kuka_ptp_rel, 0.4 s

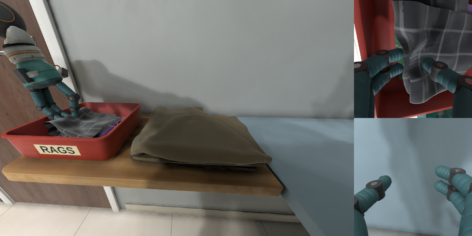R joints 108 80 -77 96 103 -91 0, 515 -312 158, -1 -1 -100, 77 64 -1, 59, tips 0 -39 146, 12 38 147, -12 38 147. L joints 109 130 -116 118 -71 55 -63, 301 490 32, 14 -22 -97, 45 -85 26, 24, tips 0 21 145, 12 -20 147, -12 -20 147. Torso joints 425. Base. Head 30 25. Camera 182 46 171, 78 45 -42, 50 -87 0

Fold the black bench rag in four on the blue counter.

R: GRIP(59.6)
L: PTP_REL {A1 -0.17, A2 -0.67, A3 -0.37, A4 -0.61, A5 0.63, A6 -0.02, A7 0.15}
L: GRIP(24.2)
